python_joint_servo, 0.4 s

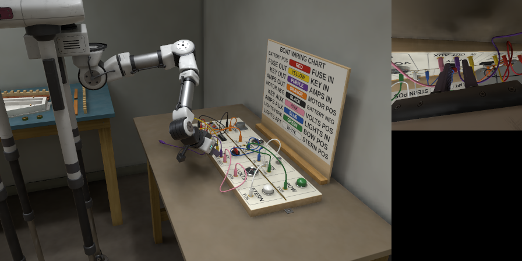R joints 4 102 117 114 -64 -100 -147, 635 -282 66, 65 33 -68, -46 89 0, 23. Torso joints 655. Base. Camera 234 -1336 700, 27 86 -43, 95 -30 -1
arm.servo_j([0.072, 1.782, 2.039, 1.990, -1.115, -1.741, -2.571])
arm.gripper.move(0.023)
torso.move(0.655)
base.move(0.000, 0.000, 0.000)

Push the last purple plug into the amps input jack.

arm.servo_j([0.037, 1.806, 1.970, 2.239, -1.104, -1.638, -2.513])
